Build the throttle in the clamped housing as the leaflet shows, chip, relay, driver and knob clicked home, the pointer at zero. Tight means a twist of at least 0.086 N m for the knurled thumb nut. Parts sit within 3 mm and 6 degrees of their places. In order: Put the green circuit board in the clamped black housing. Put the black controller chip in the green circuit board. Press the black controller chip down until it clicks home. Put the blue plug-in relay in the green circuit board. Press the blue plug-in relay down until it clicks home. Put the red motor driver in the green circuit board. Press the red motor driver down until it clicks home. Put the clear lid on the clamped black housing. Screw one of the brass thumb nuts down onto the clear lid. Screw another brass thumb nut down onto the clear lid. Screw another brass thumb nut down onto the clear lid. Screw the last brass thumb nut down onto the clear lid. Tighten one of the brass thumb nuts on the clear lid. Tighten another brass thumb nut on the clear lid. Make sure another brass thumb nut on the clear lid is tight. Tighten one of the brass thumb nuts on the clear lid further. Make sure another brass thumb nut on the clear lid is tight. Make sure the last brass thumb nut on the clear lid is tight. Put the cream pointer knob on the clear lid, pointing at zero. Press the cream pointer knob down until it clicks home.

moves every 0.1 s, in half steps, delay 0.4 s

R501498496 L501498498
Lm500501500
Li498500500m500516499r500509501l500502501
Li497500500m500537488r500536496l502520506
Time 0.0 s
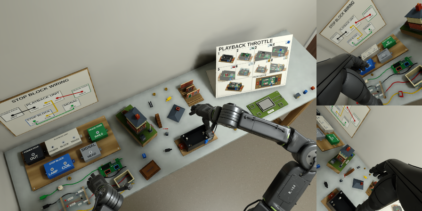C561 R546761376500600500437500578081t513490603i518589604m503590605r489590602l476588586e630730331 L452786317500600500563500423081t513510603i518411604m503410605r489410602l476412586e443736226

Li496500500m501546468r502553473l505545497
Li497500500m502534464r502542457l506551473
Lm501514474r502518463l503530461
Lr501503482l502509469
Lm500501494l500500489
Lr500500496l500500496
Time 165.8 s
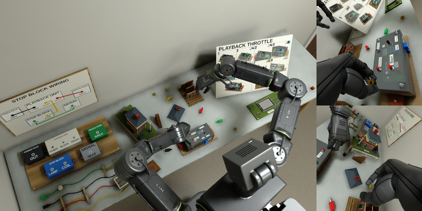C561 R558805437502600500401502484008t513525604i513554605m505536563r492534556l483533550e648766414 L537832392499600498450498414007t512472605i520453605m505451605r492465548l482466543e480749327

L501500496497632495500t498487496m499505498r500499500l500499500e547578555
L501500496497624495500e563542565
L501498496499602496500e559510557
Re497502501 L501498496499564496500
Le522518518
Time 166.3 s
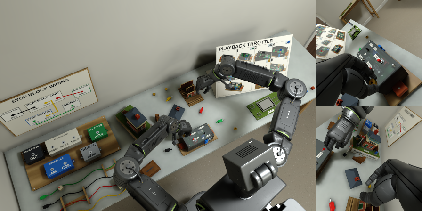C561 R558804437502600500401502484008t513525604i513554605m505536563r492534556l483533550e648766414 L537832392497600500405497469007t514472605i521452605m506452605r491464547l482466543e475772327

L501498498500510500500t500494498i499503499m500503499e509526505
Lt501500500i499500500m500501500e504524501
L499496497499484502500t500501500i500499500m500499500
L498496499499452502500t500501500i500498500m500498500
L496496499500416500500t500502500i500498500
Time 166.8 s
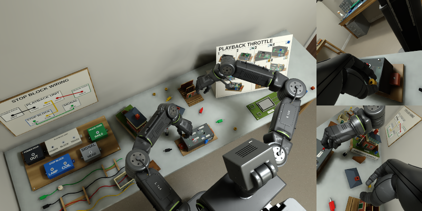C561 R558804437502600500401502484008t513525604i513554605m505536563r492534556l483533550e648766414 L537832392500600500405500532007t512472605i521452605m505452605r491464547l482465543e484777336

L497498497502386501500t500503500i500498500m500497500e437470435
Re497496501 L499496496503374499500i499495500m500496500r500502502l500502502
L501496496501376496500i499496499m500496500r500501502l500501502
L501496496501382496500i499496499r500502505l501501504
L504498495501390496500i500499500m500499500
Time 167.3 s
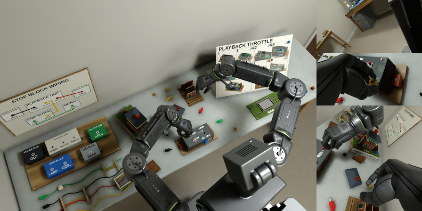C561 R559805437502600500401502484008t513525604i513554605m505536563r492534556l483533550e648766414 L537832392499600500401499511012t513474605i521449606m505450606r491464547l482465543e480779332

L504498493501396496500i500501500l500500502e520416504
L504498493501398496500r500500502l500500501
L502496494503386499500l500500501
L500496500503370499500r500500502l500500501e525530538
L501496503504358499500r500500502l500500501e545522557
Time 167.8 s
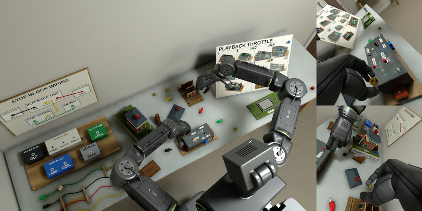C561 R558804437502600500401502484008t513525604i513554605m505536563r492534556l483533550e648766414 L536832392498600499423498436019t513476605i520444605m505445606r492466551l482466546e474763324

L503496503504354499500t500496499i500502500m500504499l501501502e584480578
L502496501504354501500t500494499i500504500m500506499e614446584
L500496500503356503500t500495500i500504500m500505500e630432578
L496498499501368504500t500496500i500504500e633436564
L496498499501388504500t500502500i500504500m500499500e621446548
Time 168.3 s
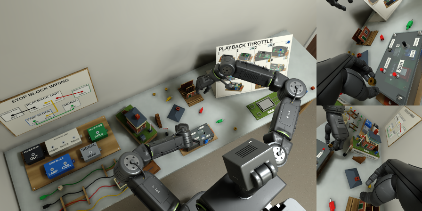C561 R558804437502600500401502484008t513525604i513554605m505536563r492534556l483533550e648766414 L537832391500600498495498400019t513477605i520445605m505445606r492466554l482466548e478761329

L496500499499424504500i500505500e586464528
L496498499499460502500t501498499i500502500m500501499
L499498497t501492498i499501499m500504499
Lt501488497i499502498m500505498r500500498l500500498
Lt501492498i499500499m500503499
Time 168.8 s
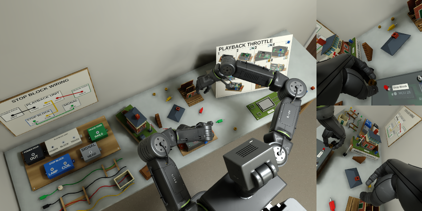C561 R559804437502600500401502484008t513525604i513554605m505536563r492534556l483533550e648766414 L537832392501600500582499442011t512473605i520450605m505450606r492466555l482467550e502749343

Lt501492498i500501499r500500497
L499500497500516500500t501490498i500503500m500503499l501500498e484508497
L499500497500548500500t501489497i500504499m500504498r500500498e448520485
L499500497500584500500t501488497i499504499m500505498r500500498l501499498e411542471
L498498499500614500500t500487496r500500498l500500498e403524456
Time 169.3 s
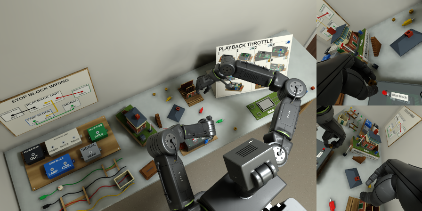C561 R558804437502600500401502484008t513525604i513554605m505536563r492534556l483533550e648766414 L537832392500600500593500464009t512473604i520452605m505451605r492466554l482467548e508747345

L498498499500632500500r500500498l500500498
L501498498503642499500r500500498l500500498e400518432
L501500498503646499500r500499498e395536423
L499500497503646499500
L499500496503636499500
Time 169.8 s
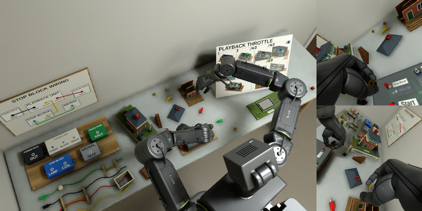C561 R558804437502600500401502484008t513525604i513554605m505536563r492534556l483533550e648766414 L537832392500600499565499424008t513473605i520453605m505452604r492466550l482467545e497751341

L499500496503614499500
L501498498503594499500t498488496r500499499l500499500e507468492
L499498502504582499500e484520491
L501498503505586497500e454606485
L500498500503598497500e453650489
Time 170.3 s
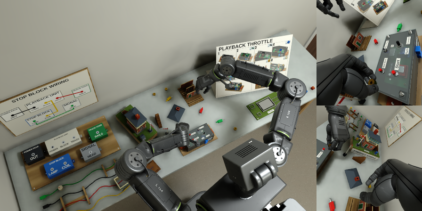C561 R558804437502600500401502484008t513525604i513554605m505536563r492534556l483533550e648766414 L537832392499600498470498405008t514472604i520452605m505451605r492466548l482467544e480753328

L498500499501612496500
L499500497499628496500r499499499l500499499
L501500498499634496500e543578550
L501498496499626496500e562540567
L503498497499606496500e561508558
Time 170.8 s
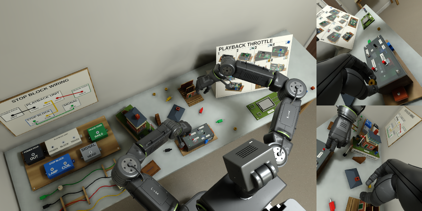C561 R558804436502600500401502484008t513525604i513554605m505536563r492534556l483533550e648766414 L537832392498600499423498436008t513473605i520452605m505452605r492465548l482466544e475762325

L503498497501568498500e544508540
L503498497501534498500t498489496i499506498e526520523
L501498496t499494498i500503499m500503499e510526508
Lt500499500i500499500m500501500e505520504
L499496497500486500500t501500500m500499500
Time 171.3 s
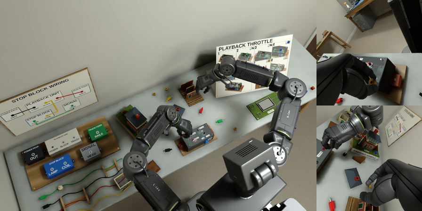C561 R558804437502600500401502484008t513525604i513554605m505536563r492534556l483533550e648765414 L537832392499600500402499519008t513472604i520451605m505451605r491464547l482465543e482777334

L498496499500456500500t500501500i500498500m500498500
L496496499500420500500t500501500i500497500m500497500
L497498497502390501500t500502500i500497500m500497500e438468438
L497498495502374501500i499497500m500497500
L499496496501376498500
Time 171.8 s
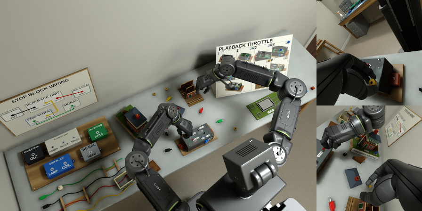C561 R559805437502600500401502484008t513525604i513554605m505536563r492534556l483533550e648766414 L537832392500600500404500529011t513474605i520450605m505450605r491464547l482465543e484780336

L501496496501382496500
L503496497501390496500e509390492
L504496493501398496500
L504498493501402496500r500500501l500500501
L504498495501390498500m500499500r500501504l500501503
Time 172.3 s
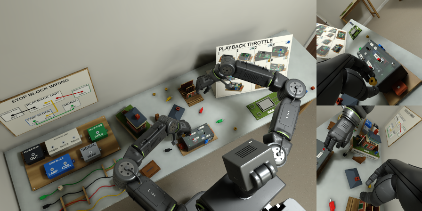C561 R558804437502600500401502484008t513525604i513554605m505536563r492534556l483533550e648766414 L536832392498600499413498451017t513475605i520445605m505447605r491464547l482465543e474772325

L500498500503374499500r501503504l501503504
L499496502504360499500l501502504e539530553
L501496503504356499500t500498500i500501500m500501500r500501505l501501505e575490573
L502496501504354501500t500494500i501500500m500504500e613444585
L502496501503354503500m500504500e631434583
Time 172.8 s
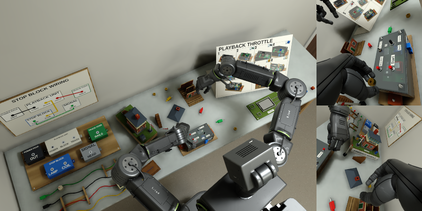C561 R559804437502600500401502484008t513525604i513554605m505536563r492534556l483533550e648766414 L537832391499600497471497404017t513476605i520446605m505445605r491465549l482466545e476758325

L498498499501364504500t500495500i500499500m500505500e637436570
L496500499501382504500t500500499m500505500e624446551
L494500498501418504500t502495498i499502499m500501499e593462532
L496500499499454502500t503489497i499504499m500502498r500500499l500500498
Lt504484496i499506499m500503498r500500497
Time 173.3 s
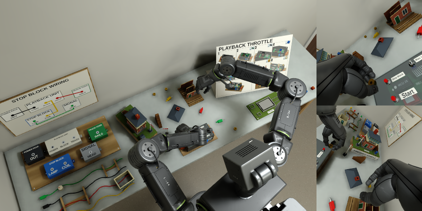C561 R558804437502600500401502484008t513525604i513554605m505536563r492534556l483533550e648766414 L537832392502600499560498420013t512473605i520446605m505448605r492467555l482467550e491755338

Lt503485496m500504498l501500498
Lr500500498l501500498
Lr500500498
Lr500500498l500500498
L498500499500510500500r500500498l500500498
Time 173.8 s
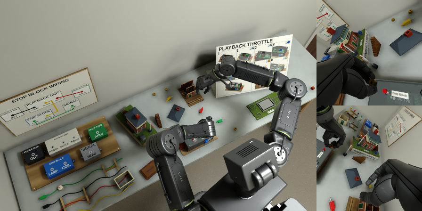C561 R559804437502600500401502484008t513525604i513554605m505536563r492534556l483533550e648766414 L537832392500600500593500463009t511472605i519450604m505451605r492467553l482467549e507747345

L498500499500540500500r500500498e461516489
L497500501500576500500r500499498l500499498e421542476
L497500501500608500500
L497500501500628500500r500499498
L500500500500640500500m500502499l500499499e402516434
L500500500500646500500t500485495r500499499e398536427
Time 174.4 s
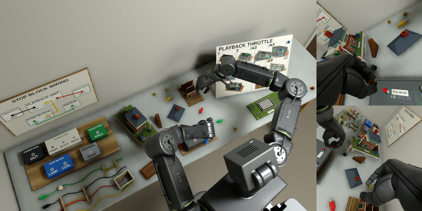C561 R559804437502600500401502484008t513525604i513554605m505536563r492534556l483533550e648766414 L537832392500600500588500452009t511472605i519450605m505451604r492467550l482467545e506747344

L500500500502648501500
L498500499503638499500
L500500500503618499500t498487496r499499499l500499499
L502500501503596497500
L501498504505582497500e492508493
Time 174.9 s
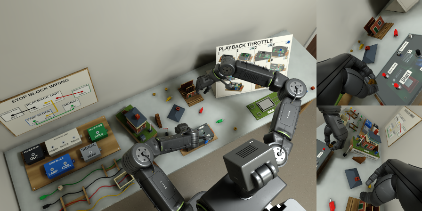C561 R558804436502600500401502484008t513525604i513554605m505536563r492534556l483533550e648766414 L537832392500600498513498401008t513472605i519450605m505451604r492465547l482466543e485753333

L503498505505584497500e460590487
L501498503503596497500e451650488
L500498500501610496500t499486495i500502499
L500500500499626496500m500502500
L501498498499634496500e539588549
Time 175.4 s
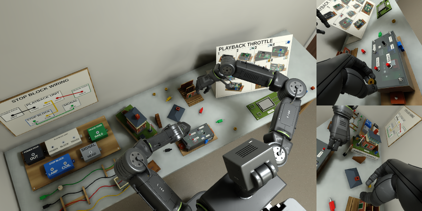C561 R558805437502600500401502484008t513525604i513554605m505536563r492534556l483533550e648766414 L537832392499600498444498417008t512471605i519450605m505450604r491464547l481465543e480749327

L503498497499628496500t498489496i499504499e558548561
L505498497500612494500m500504499e562512560
L505498497499576496500
Le528518524
L503498497501516498500t499492497i500502499m500502499e512528508
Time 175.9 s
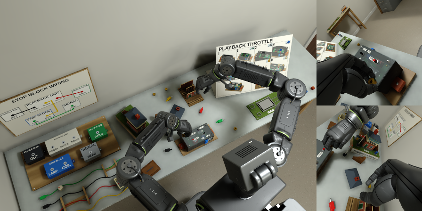C561 R558804437502600500401502484008t513525604i513554605m505536563r492534556l483533550e648766414 L536832392498600499400497491008t512470604i520449605m505450605r491464547l481465543e477775329

L501498498t500498500i500501500m500501500
L499496497501492498500t501500500i500499500m500499500
L499496497501462498500t500501500i500498500m500498500
L497496497500428500500t500501500i500497500m500497500
L497496497500394500500t500502500i500497500m500497500
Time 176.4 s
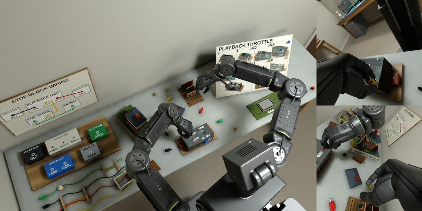C561 R558804437502600500401502484008t513525604i513554605m505536563r492534556l483533550e648766414 L537832392499600500406499533009t511472604i520450604m506451605r491464547l481465543e485778336

L499498497501376498500m500497500e442456439
L501498496501374496500i499500500
L501496496503380497500i500502500
L504496495503390497500e501396485
L504496495501398496500e518402502
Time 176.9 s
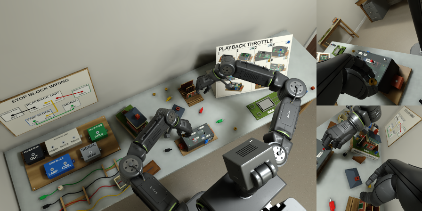C561 R558805437502600500401502484008t513525604i513554605m505536563r492534556l483533550e648766414 L536832392498600499401498490015t512474605i520446605m506447605r491464547l481465543e478778330

L504496493501402496500
L502498494501394498500t500502500r500501501l500501501
L501498498503376499500i500499500l501502502
L499496502504362499500r500501505l501502503e536532550
L501496503504356499500t501498500i500498501l501501504e567500570
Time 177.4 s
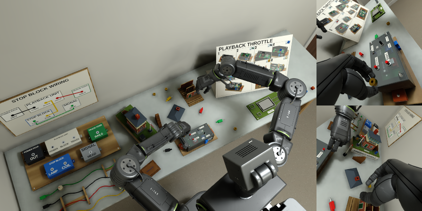C561 R559804437502600500401502484008t513525604i513554605m505536563r492534556l483533550e648766414 L536832392499600499441498420015t512475605i520447605m506446605r491464547l481465543e474760324

L501496503504354501500t501493500m500504501r500501507l500501506e605448583
L502496501504354501500m500504500e624438583
L498498499501362503500t501493500m500505500e633436571
L496500499501376504500t501499500m500506500e627442554
L496500501501408504500t503494498i500503499m500501499l501500500e602456536
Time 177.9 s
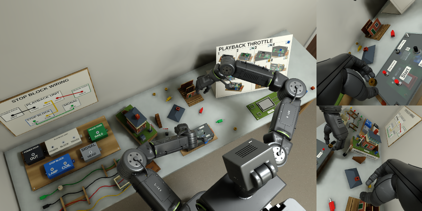C561 R558804437502600500401502484008t513525604i513554605m505536563r492534556l483533550e648766414 L537832391501600498528498404017t512475605i520445605m506446605r491466551l482467547e480761331

Lt504489497i500505499m499502498r500500499l501500499
L498500499500476500500t505483494i499506498m499504497r500500497l501500498
L498500499500492500500i499505499
Lt505485495r500500497l501500498
Ll501500498
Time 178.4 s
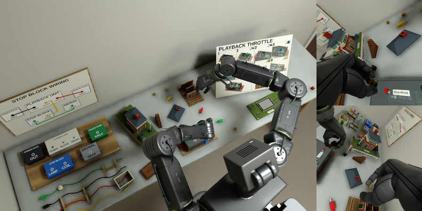C561 R559804437502600500401502484008t513525604i513554605m505536563r492534556l483533550e648766414 L537832392500600500591500459012t509473605i520447605m506450605r491467555l482467550e505748344

L496500501498506499500r500500498l501500498
L497500501498534499500r500500498l500500498e465514491
L497500501498568499500r500500498l500500498e427534478
L497500501500602500500m500503499r500500498l500500498
L497500501500626500500i500502499r500499498l500499498
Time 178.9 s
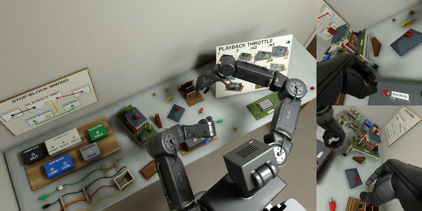C561 R559804437502600500401502484008t513525604i513554605m505536563r492534556l483533550e648766414 L537832392500600501593500464008t510472605i519450605m505451605r491467552l483467547e508747345

L498500499500638500500t501485495e397518435
L500500500500644500500t499485495m500501499r500499499e393536427
L500500500500646500500r500499499l500499499
L500500500503642499500t498486495
L500500500503624499500r500499499
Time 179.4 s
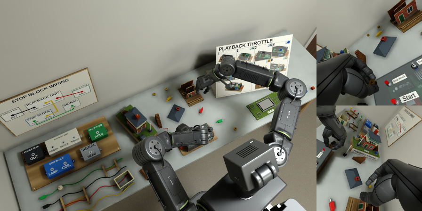C561 R558804436502600500401502484008t513525604i513554605m505536563r492534556l483533550e648766414 L537832392500600499564499423008t514472605i519451604m505452604r492467549l482467544e495750340

L500500500503602497500e502464486
L501498504505584497500e492500491
L502498507505582497500t498488497i499504499m500505499r500499500l500499500e464576488
L501498504503592497500e447644483
L500498500501606496500t499486495i500502499m500502499
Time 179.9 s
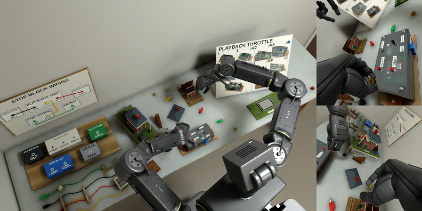C561 R558804436502600500401502484008t513525604i513554605m505536563r492534556l483533550e648766414 L537832391499600497469497405007t513470604i520449604m505450604r492465547l482466543e480751327

L498500499499622496500m501501500
L501500498499634496500t498486495e534596545
L503498499500632494500t497488496i499504499m500503499e556556560
L505498497500618494500e565518565
L505498497499584496500
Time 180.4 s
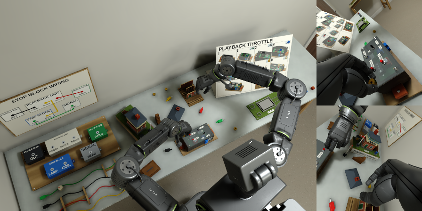C561 R558804436502600500401502484008t513525604i513554605m505536563r492534556l483533550e648766414 L537832392497600499413497451008t512471605i520450604m505451604r492464547l481465543e474765325

Le534516530
L503498497t498491497i499503499m500502499e515532511
L501498496t499497499i500501500m500501500
L501498498501496498500t501500500i500499500m500499500
L499496497501470498500t500501500i500498500m500498500
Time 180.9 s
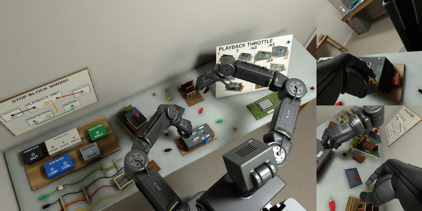C561 R558805437502600500401502484008t513525604i513554605m505536563r492534556l483533550e648766414 L537832392499600500404499529008t512470605i520449605m505451605r492464547l481465543e483776335

L499496497501436498500t500501500i500497500m500497500
L497496497501400498500t500502500i500497500m500497500e444478446
L499498497501378498500m500496500
L499496496501374498500t500502500m500497500
L502496494503378497500t500502499m500499500r500500501l500500501e473412462
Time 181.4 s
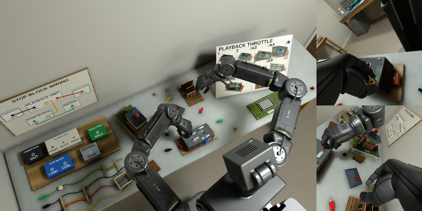C561 R559805437502600500401502484008t513525604i513554605m505536563r492534556l483533550e648766414 L537832392499600500404499528010t513472605i520448605m505450605r492464547l481465543e484780335

L504496495503386497500t500502499l500501502
L504496495501396496500t500502500r500500501
L504496495499402496500i500501500r500502502l501501502e515440505
L502498494501396496500r500502503l501501503
L501498498503380499500m500499501r500500502e518514527
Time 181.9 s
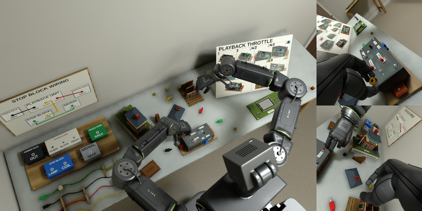C561 R558805437502600500401502484008t513525604i513554605m505536563r492534556l483533550e648765414 L536832392498600499413498450017t512475605i520445605m505446605r492464548l481465543e473771324

L501496503504366499500i500500501r500500502l500501503
L501496503504356499500e559508565
L501496503504354501500t501494500i500498501m500505500r500501504l500500502e601462584
L502496501503352503500i500498500e620438584
L500498500501360504500t501497499i500503499m500501499e635430576
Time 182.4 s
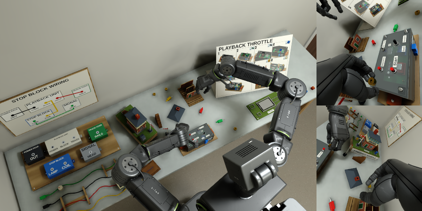C561 R558804437502600500401502484008t513525604i513554605m505536563r492534556l483533550e648766414 L536832391500600498482498402018t512477605i520446605m505445605r492465551l482467547e476760325

L496500499501374503500t501494498i499507499m500502499r499500500e629438557
L496502499501402503500t502489496i499508498m500506497r500500498l500500498e607454539
L496502499501440503500t502487496i499506498l501500498
Lt503488497i500503499m500508497r500500498
Lt504488497r500500498l501500498
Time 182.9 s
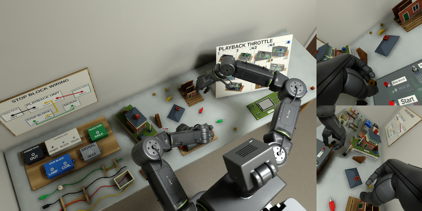C561 R559804437502600500401502484008t513525604i513554605m505536563r492534556l483533550e648766414 L537832392501600499569499428015t512474605i520445605m505447606r492466555l482467550e494754340

Lt505488497m499509496r500500498
Lr500500498l500500498
Lt506484495i499503499r500500498l500500498
L498502499498518499500t507469485i498511495m499509495e484508497
L498502499498542499500t509458473i497518491m499516491r500499498l500499499e459516489
